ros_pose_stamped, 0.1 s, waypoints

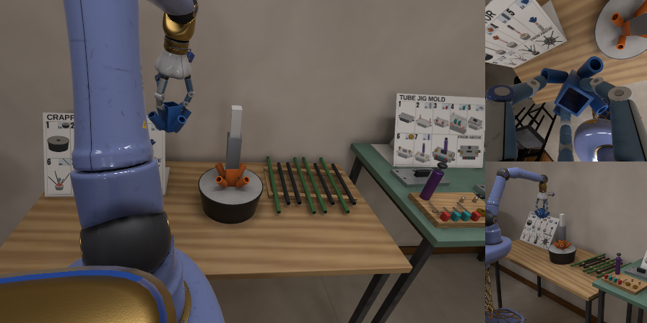R 549 -39 407, 11 17 -98, -84 -51 -18, 53, tips 0 -41 146, 28 16 147, -27 15 147. Base. Camera -218 -76 704, 82 -21 -53, -19 -98 8
pose: {position: {x: 0.5492, y: -0.0390, z: 0.4075}, orientation: {x: -0.869, y: 0.485, z: -0.005, w: 0.101}}
gripper: {position: 0.0528}
thumb: {thumb_x: 0.0000, thumb_y: -0.0406, thumb_z: 0.1465}
index: {index_x: 0.0276, index_y: 0.0155, index_z: 0.1471}
middle: {middle_x: -0.0273, middle_y: 0.0147, middle_z: 0.1472}
base: {forward: 0.0000, left: 0.0000, turn_left: 0.000}

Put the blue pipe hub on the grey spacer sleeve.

pose: {position: {x: 0.5546, y: -0.0700, z: 0.4304}, orientation: {x: -0.841, y: 0.534, z: -0.011, w: 0.087}}
gripper: {position: 0.0375}
thumb: {thumb_x: 0.0000, thumb_y: -0.0413, thumb_z: 0.1463}
index: {index_x: 0.0144, index_y: 0.0139, index_z: 0.1434}
middle: {middle_x: -0.0131, middle_y: 0.0126, middle_z: 0.1433}
base: {forward: 0.0000, left: -0.0002, turn_left: 0.001}
